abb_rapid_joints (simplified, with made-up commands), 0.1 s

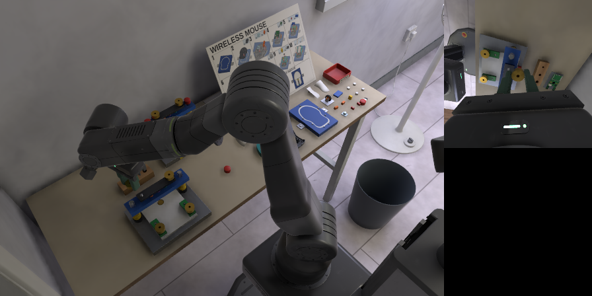R joints -43 27 82 0 70 -68, 452 277 159, 0 0 -100, 94 35 0, 27. Torso joints 365. Base. Camera -125 396 945, 51 -38 -77, -62 -79 -2
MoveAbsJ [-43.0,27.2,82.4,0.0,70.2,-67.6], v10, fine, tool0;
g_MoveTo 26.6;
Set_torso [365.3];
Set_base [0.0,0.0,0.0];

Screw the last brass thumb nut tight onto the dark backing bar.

MoveAbsJ [-43.9,24.9,86.4,-0.1,68.6,-74.7], v200, fine, tool0;
g_MoveTo 0.0;
Set_base [0.1,-0.1,0.0];
